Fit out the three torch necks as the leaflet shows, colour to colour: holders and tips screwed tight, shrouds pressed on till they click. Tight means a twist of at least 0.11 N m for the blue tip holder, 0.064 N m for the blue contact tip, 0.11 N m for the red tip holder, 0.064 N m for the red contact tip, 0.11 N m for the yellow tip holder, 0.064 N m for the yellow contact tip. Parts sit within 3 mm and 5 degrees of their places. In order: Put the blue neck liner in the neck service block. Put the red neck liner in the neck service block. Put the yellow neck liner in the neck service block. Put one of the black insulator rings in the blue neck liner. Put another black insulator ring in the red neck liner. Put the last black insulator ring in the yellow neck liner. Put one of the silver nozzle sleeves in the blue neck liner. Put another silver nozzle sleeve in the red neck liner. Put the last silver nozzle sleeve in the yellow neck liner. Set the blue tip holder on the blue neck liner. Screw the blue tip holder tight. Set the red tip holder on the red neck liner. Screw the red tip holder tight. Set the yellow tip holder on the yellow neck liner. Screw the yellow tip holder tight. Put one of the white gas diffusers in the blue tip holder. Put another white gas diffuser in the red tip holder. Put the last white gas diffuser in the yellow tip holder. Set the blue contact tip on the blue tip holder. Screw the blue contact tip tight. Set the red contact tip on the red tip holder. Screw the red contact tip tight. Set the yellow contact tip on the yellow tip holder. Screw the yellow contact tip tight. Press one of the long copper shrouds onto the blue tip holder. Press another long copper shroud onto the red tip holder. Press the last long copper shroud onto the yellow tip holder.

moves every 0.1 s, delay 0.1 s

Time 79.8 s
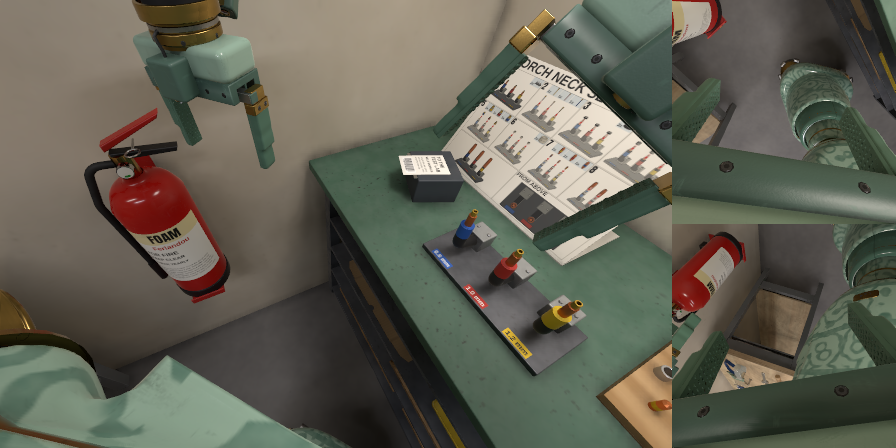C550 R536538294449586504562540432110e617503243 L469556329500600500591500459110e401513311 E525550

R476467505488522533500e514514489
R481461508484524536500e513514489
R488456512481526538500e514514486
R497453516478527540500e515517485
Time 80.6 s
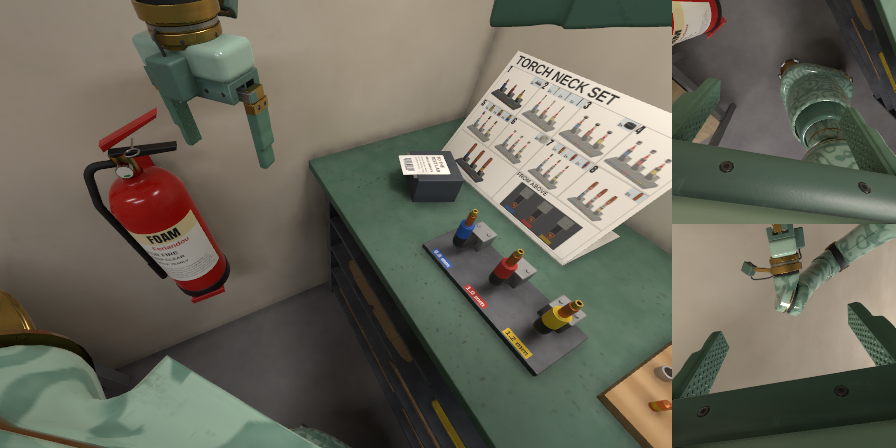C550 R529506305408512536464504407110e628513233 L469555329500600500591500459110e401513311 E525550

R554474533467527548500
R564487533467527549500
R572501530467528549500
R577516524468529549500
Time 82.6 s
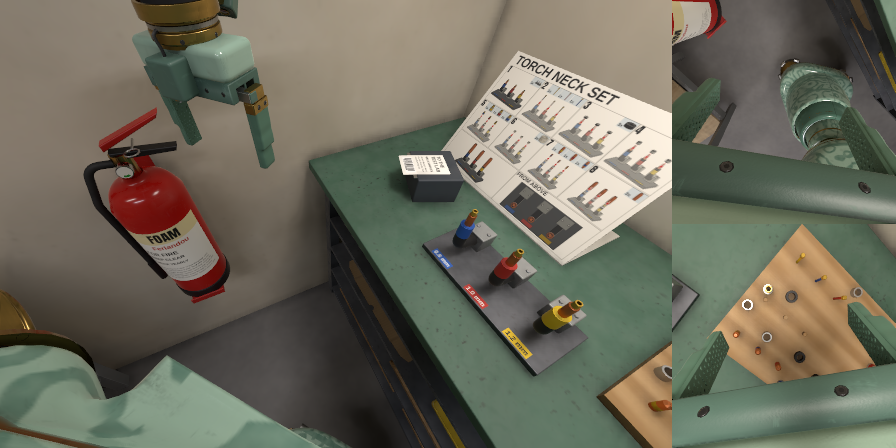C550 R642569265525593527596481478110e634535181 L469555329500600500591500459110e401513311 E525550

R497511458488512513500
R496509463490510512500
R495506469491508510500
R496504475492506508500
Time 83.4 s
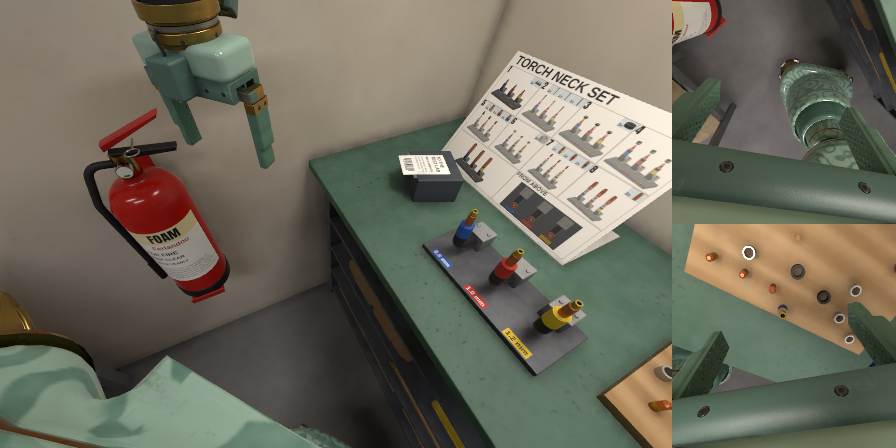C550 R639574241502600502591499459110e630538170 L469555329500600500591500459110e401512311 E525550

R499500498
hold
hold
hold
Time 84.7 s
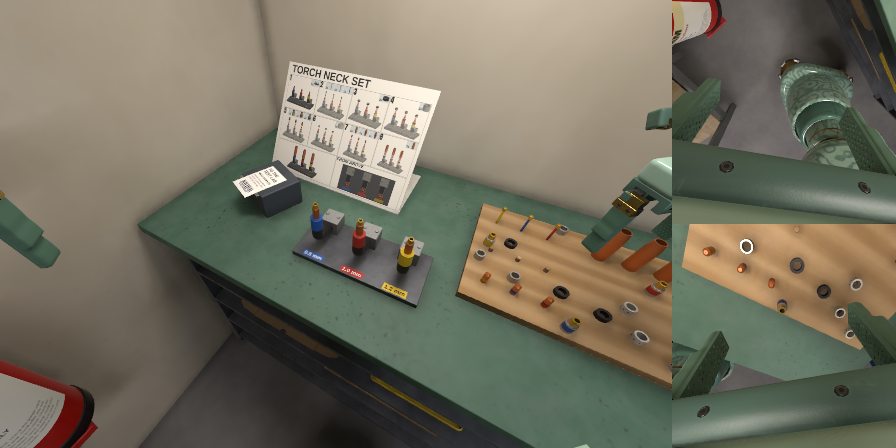C546 R602576324500600500596500527110e640539264 L415556281500600500596500528110e374514223 E484546

E402491
E439494
hold
hold
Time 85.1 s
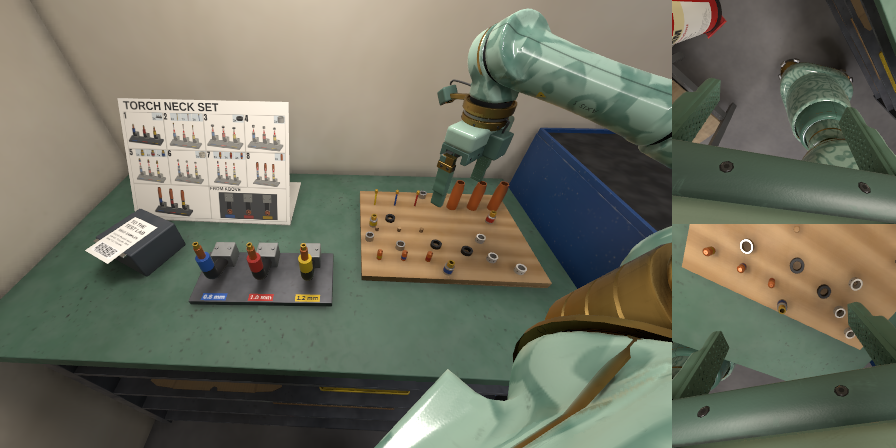C544 R560576353500600500579500561110e618540312 L402557243500600500578500562110e387514174 E462544

hold
hold
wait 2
R499503504500501500500
R497507510
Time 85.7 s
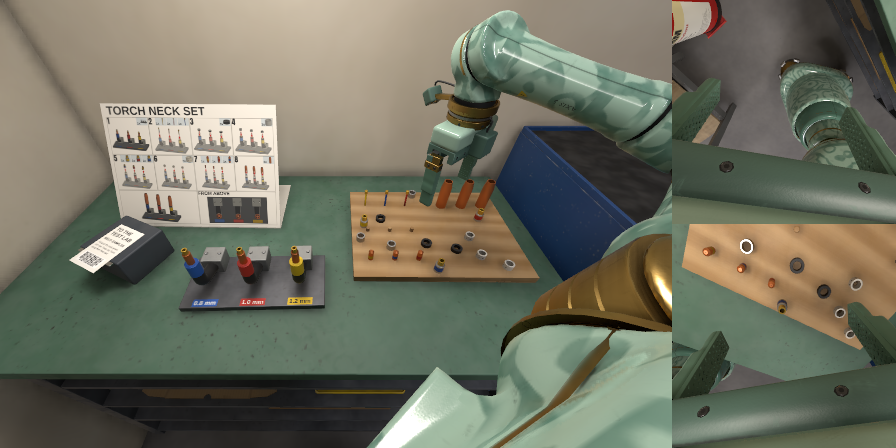C544 R555577355500600500577500564110e614540317 L402557239500600500576500565110e390514169 E460544

R493512519500502500500
R489517527500504500460
R486522534500505500460
R485526540501505500460
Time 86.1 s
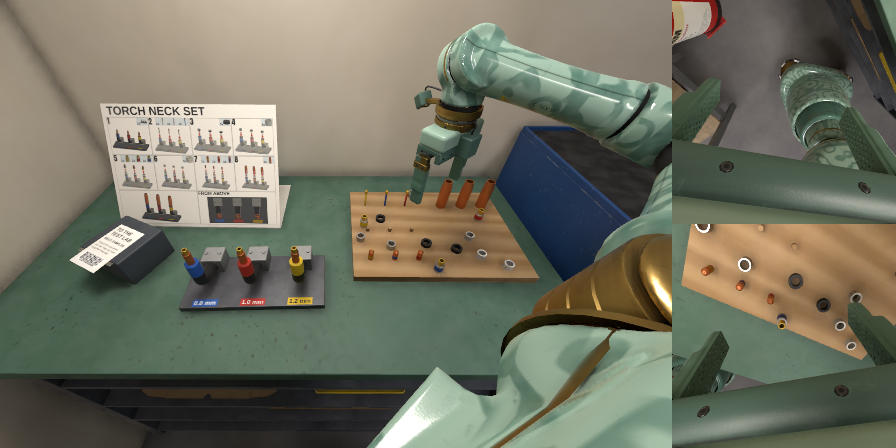C544 R552581362500600499579500562109e610539321 L402557239500600500576500565110e389514169 E460544

R484527543501506500460
R483527544501506500460e469499525
R483527543501505500481e466501524
R484526542502505500500e465502522
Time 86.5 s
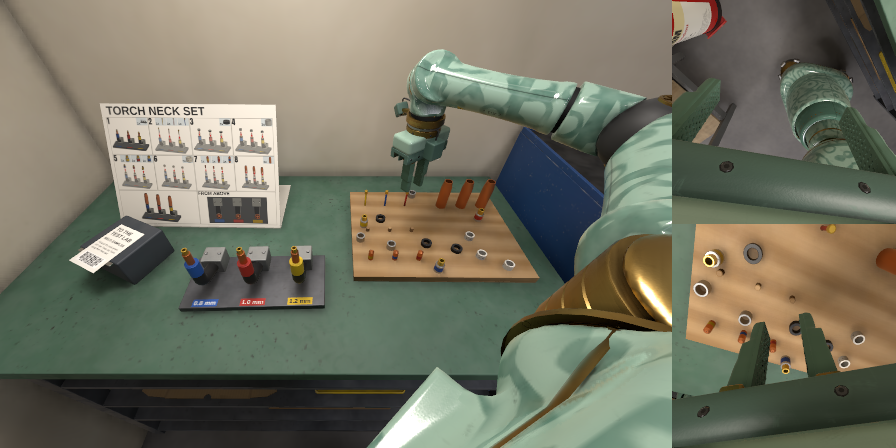C544 R545593379500600498584501555029e599539331 L402557239500600500576500565110e389514169 E460544

R486525537501504500500
R488522532502503500500
R491517522
R495511513
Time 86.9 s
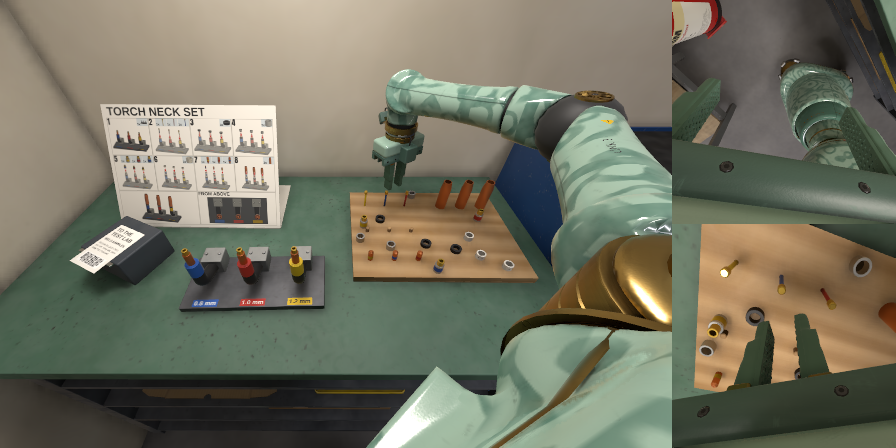C544 R539604395501600499587500550021e584541340 L402558239500600500576500565110e389515169 E460544

R498505506501500501500
hold
hold
hold
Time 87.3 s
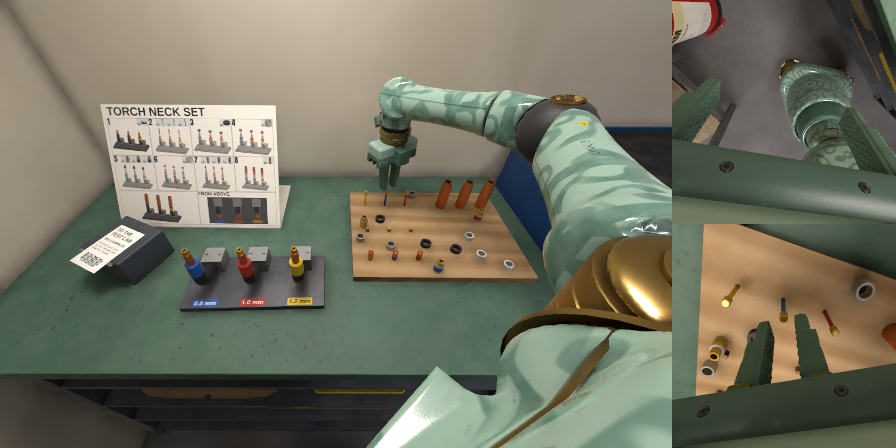C544 R537607399500600500587500550021e580543341 L402558239500600500576500565110e389515169 E460544

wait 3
R499498500
hold
R500499499
hold
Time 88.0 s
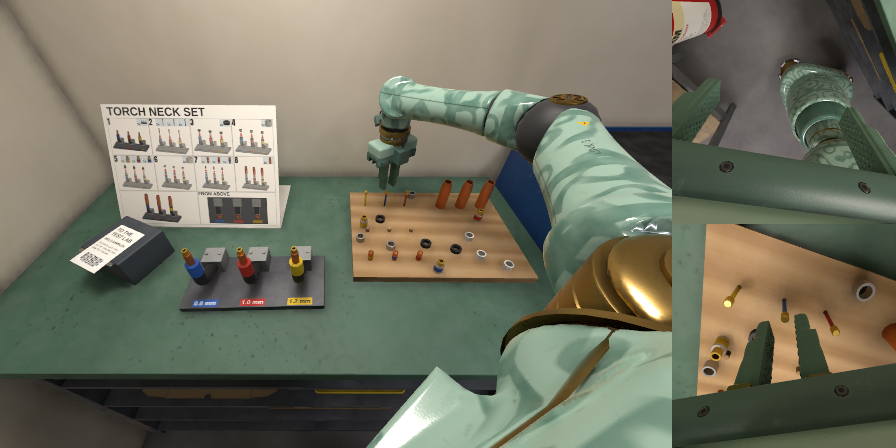C544 R537606399500600500587500550021e580543341 L402558239500600500576500565110e389515169 E460544

hold
R500502500
R500505500
R501510500
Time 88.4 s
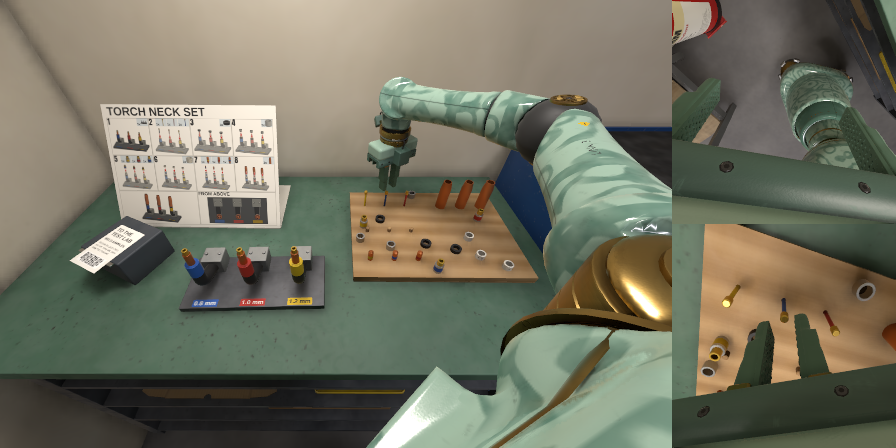C544 R537607399500600500587500550021e581543341 L402558239500600500576500565110e389515169 E460544

R501512499
R501511499
R500507500
hold
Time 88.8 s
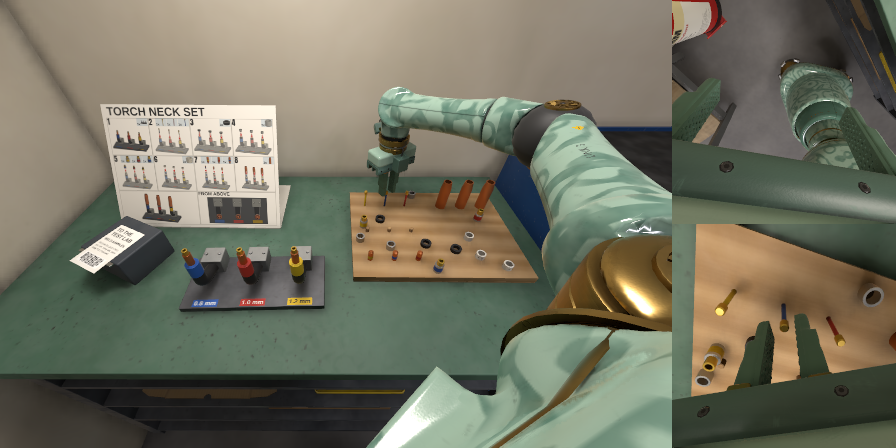C544 R537612399500600500587500550021e580545341 L402558239500600500576500565110e389515169 E460544

hold
R501500499
R501500499500500500479
hold
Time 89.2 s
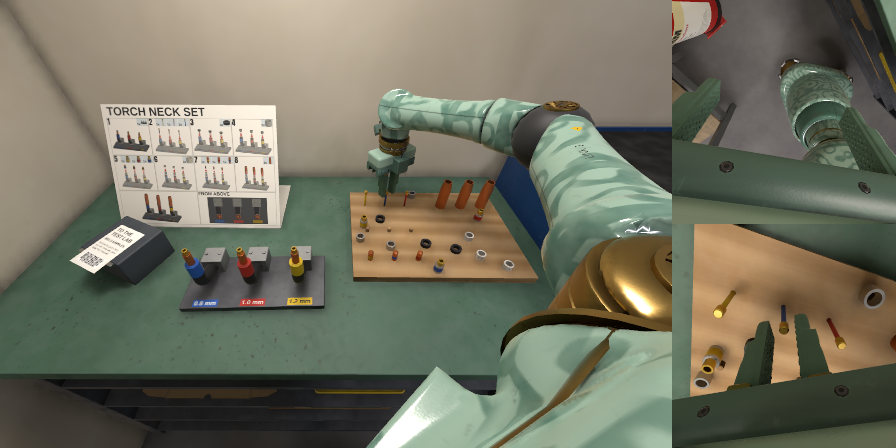C544 R537612399500600500587500550021e580545341 L402558239500600500576500565110e389515169 E460544

hold
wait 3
R500493500
R500487500
R499479499
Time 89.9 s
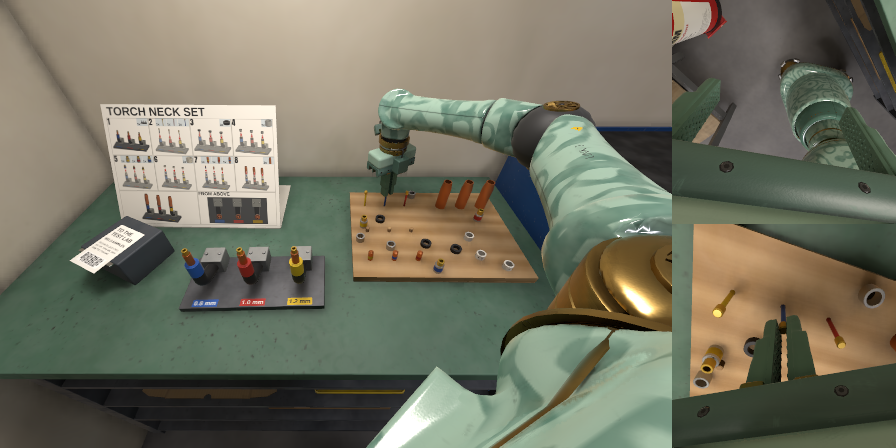C544 R537612399500600500587500550007e580545341 L402558239500600500576500565110e389515169 E460544

R496475497
R485473490500499500500
R472475481500498500500
R462479474500496500500
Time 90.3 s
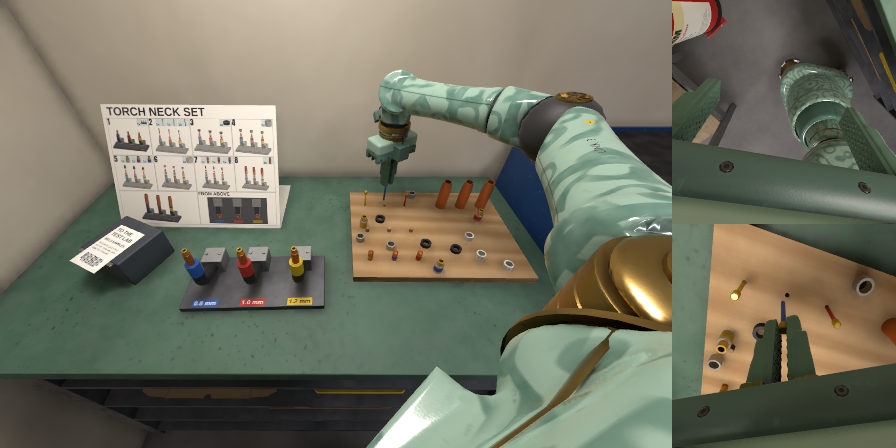C544 R535602397500600500587500550007e581542341 L402558239500600500576500565110e389515169 E460544

R458483471499494500500e487489505
R456486470499493500500
R455486470500493500500
R455486469500493500500
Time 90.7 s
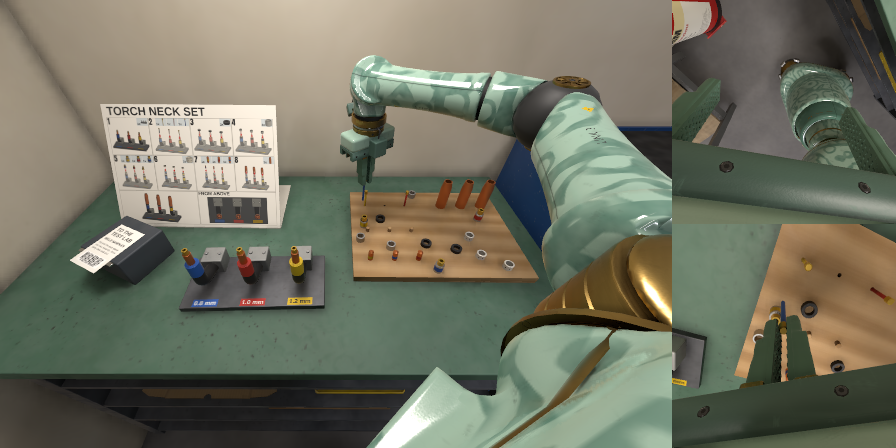C544 R518594386500600500582500557007e577537342 L402558239500600500576500565110e389515169 E460544

R455486469500493500500
R456486470499493500500
R456486470499494500500
R456486470500494501500
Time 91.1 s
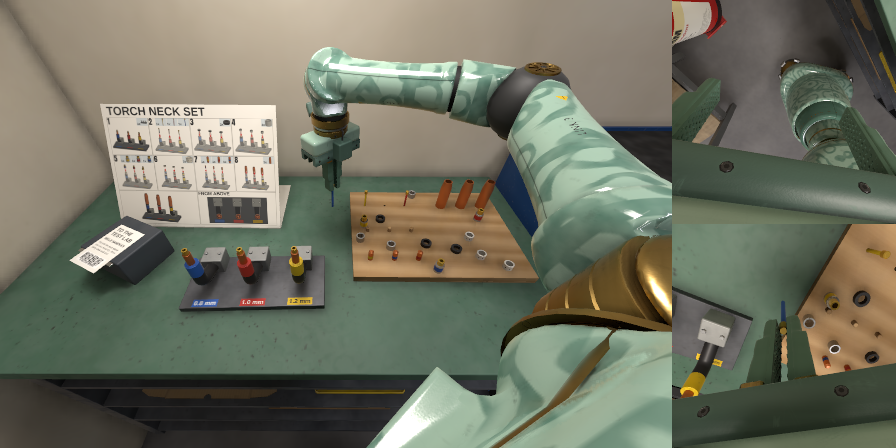C544 R500589373501600500576499565007e567534345 L402558239500600500576500565110e389514169 E460544

R456486470500493501500
R456485470500493501500
R456486470500493500500
R456486470500493500500
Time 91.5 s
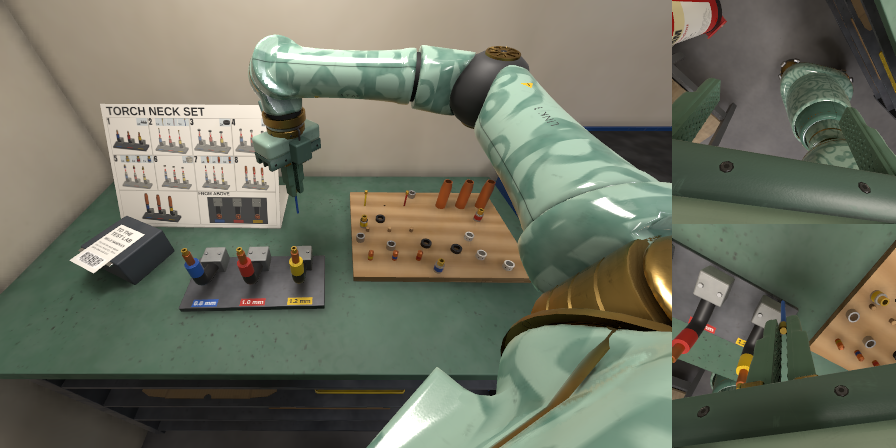C544 R481583360500600500570500572007e552530345 L402558239500600500576500565110e389514169 E460544

R455486470500493501500
R456486470500494501500
R456486470500494501500
R456485470500495500500
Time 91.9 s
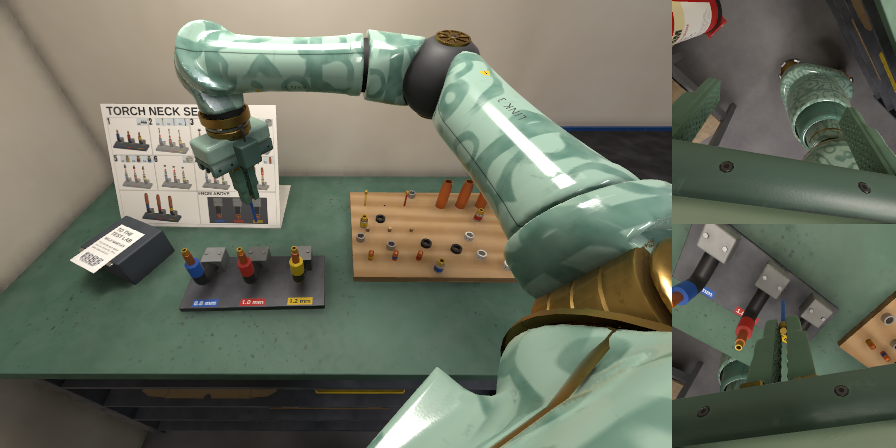C544 R463577347500600500562500578007e535526343 L402558239500600500576500565110e389514169 E460544

R457486470500496500500
R461488472
R466490476500499501500
R475495483
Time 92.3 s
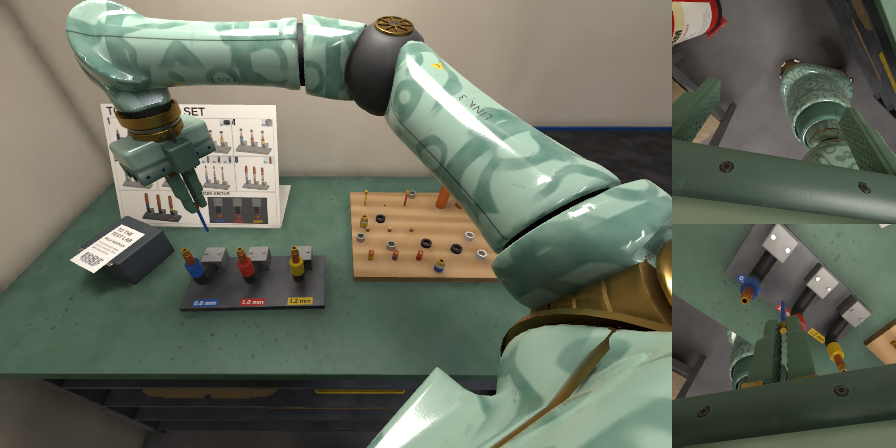C544 R447572336501600500558499581007e517522335 L402558239500600500576500565110e390514169 E460544

R484500489
R493502495
hold
hold
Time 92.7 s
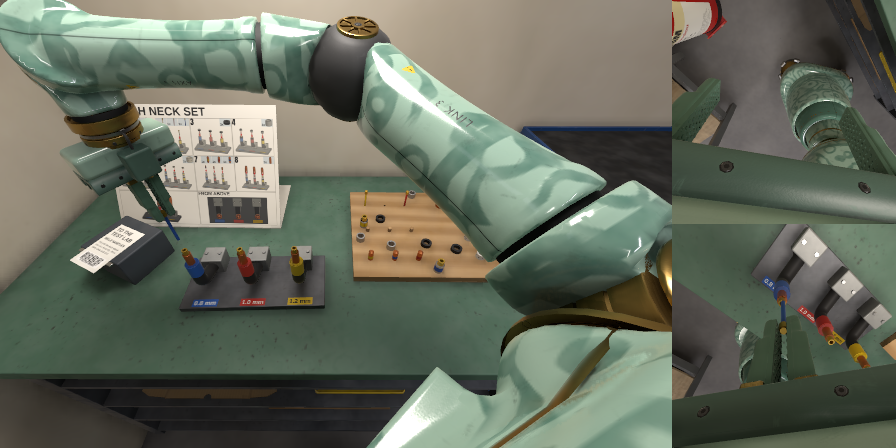C544 R437571330501600500558500582007e509522330 L402558239500600500576500565110e390515169 E460544

hold
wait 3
R501500499
hold
hold
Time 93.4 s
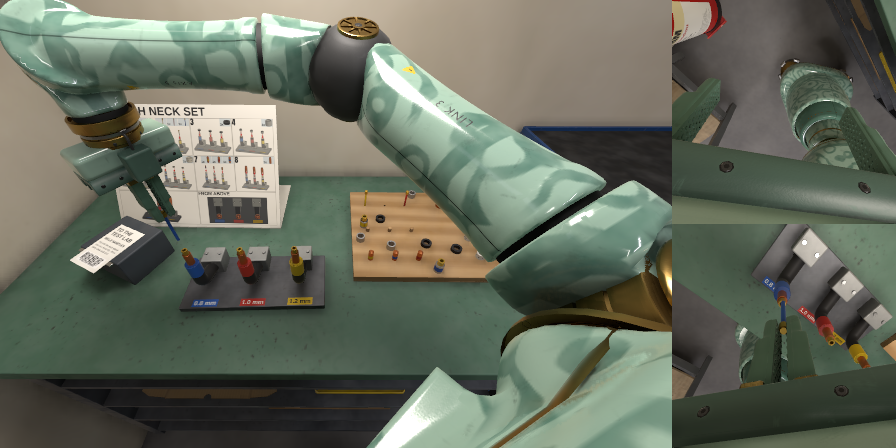C544 R437571330500600500558500582007e510522330 L402558239500600500576500565110e389515169 E460544

hold
R501501499
R502503498
R503505496
R504507495
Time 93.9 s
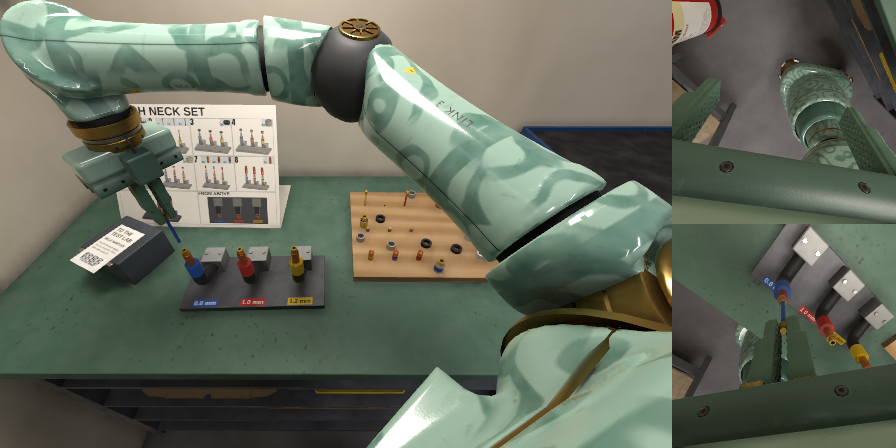C544 R438572329500600500558500582007e510522331 L402558239500600500576500565110e390515169 E460544

R504507496
R502505498
R501503499
hold
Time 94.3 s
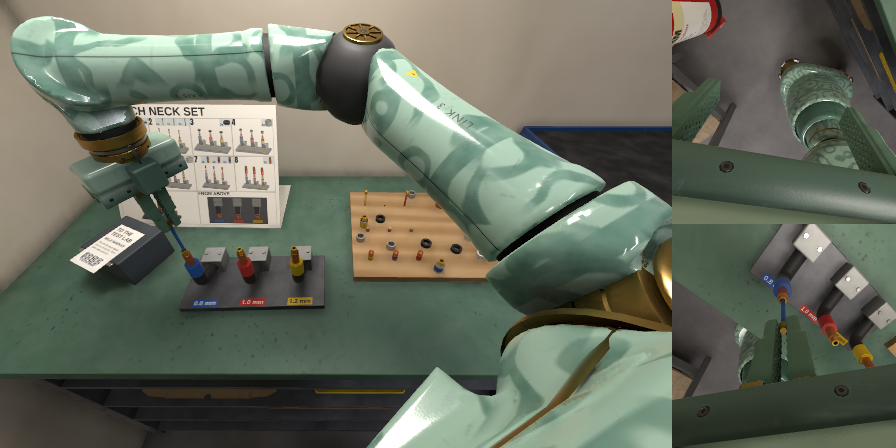C544 R439575328500600500558500582007e511523332 L402558239500600500576500565110e389515169 E460544

hold
R500500500
hold
R500501499
hold
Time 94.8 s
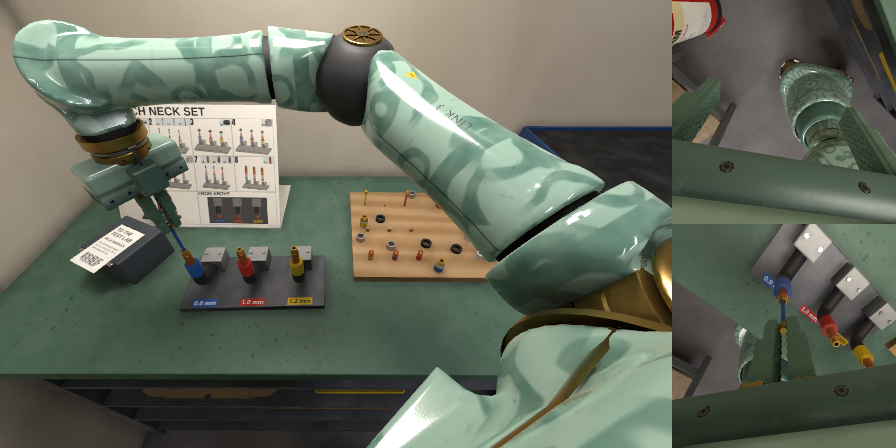C544 R439575328501600500558500582007e511523332 L402558239500600500576500565110e389515169 E460544

R501500500
hold
hold
hold
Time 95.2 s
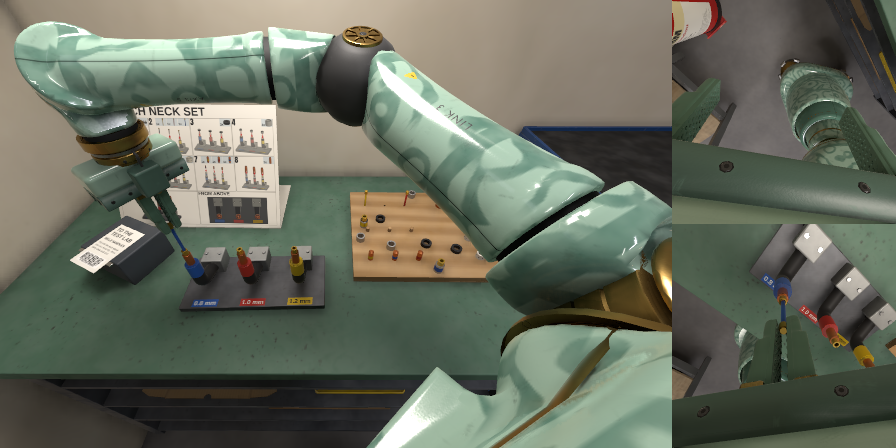C544 R439576328500600500558500582007e511524332 L402558239500600500576500565110e390515169 E460544

R501501499
R501504499
R500509500
R500512500
R500515499
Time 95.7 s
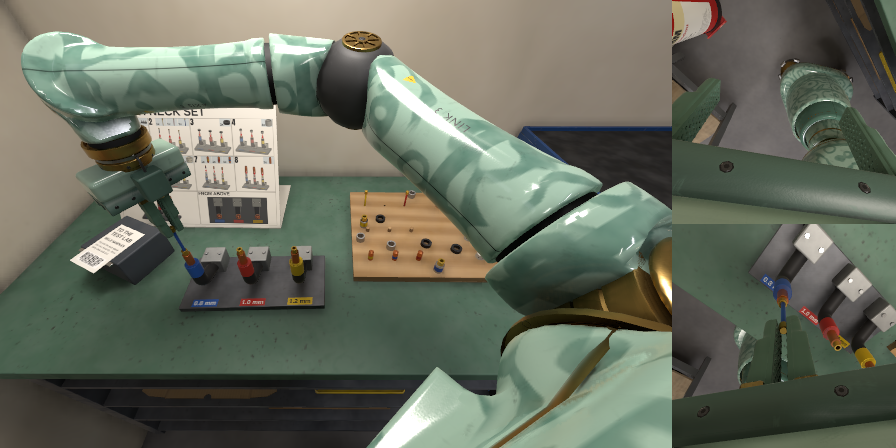C544 R439578328501600500558500582007e511525332 L402558239500600500576500565110e389515169 E460544

R501516499
R501516499
R501516500
R501513500
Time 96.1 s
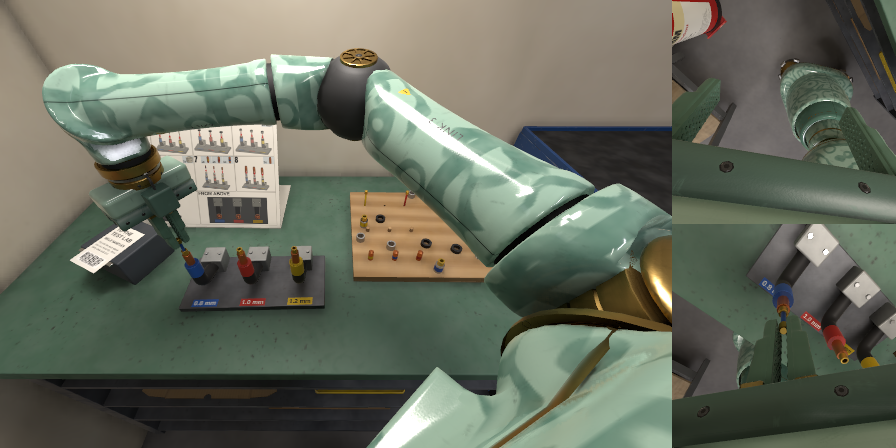C544 R439585328500600500558500582007e511529333 L402558239500600500576500565110e389515169 E460544

R501510499
R500506499
R501504499
hold
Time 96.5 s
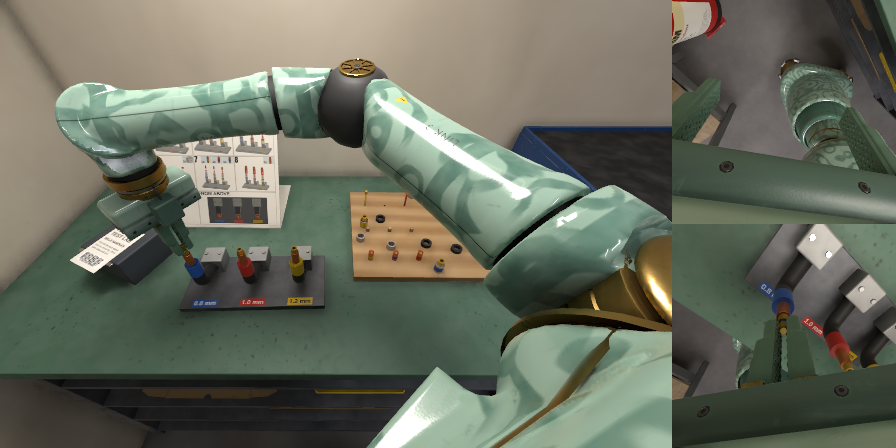C544 R439589328500600500558500582007e511531333 L402558239500600500576500565110e390515169 E460544

hold
hold
R501499499500500500511
hold
hold
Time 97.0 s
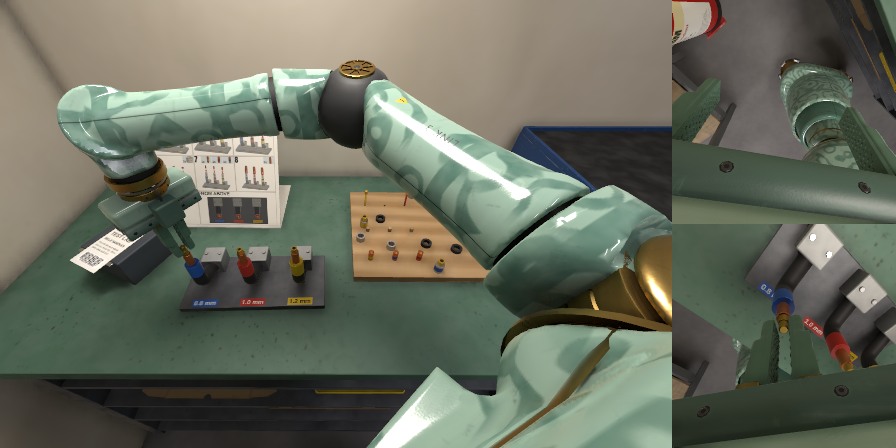C544 R439589328500600500558500582011e511531333 L402558239500600500576500565110e390515169 E460544

hold
hold
R500500500
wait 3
R501493500
R503486501
R513484507
